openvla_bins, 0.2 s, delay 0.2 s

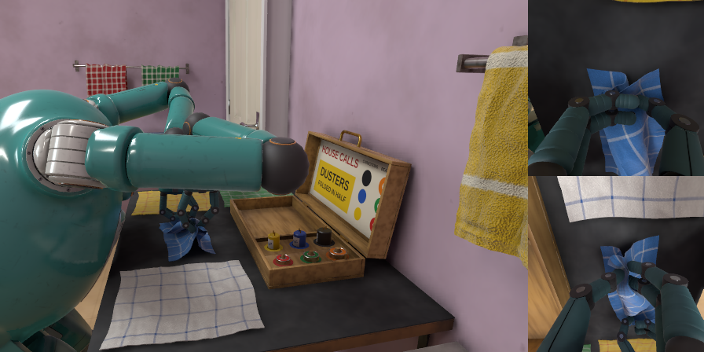R -151 118 891, -2 97 25, -97 5 -25, 0, tips 0 4 144, 12 23 146, -12 19 145. L -256 132 1044, -8 97 23, 97 2 25, 0, tips 0 33 141, 12 17 119, -12 17 119. Base. Camera 413, 2 -97 -25

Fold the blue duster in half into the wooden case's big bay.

128 128 128 128 128 128 0 128 128 128 128 128 128 128 128 128 130 128 129 128 128 128 0 128 128 128 128 128 128 128 128 128 128 128 128
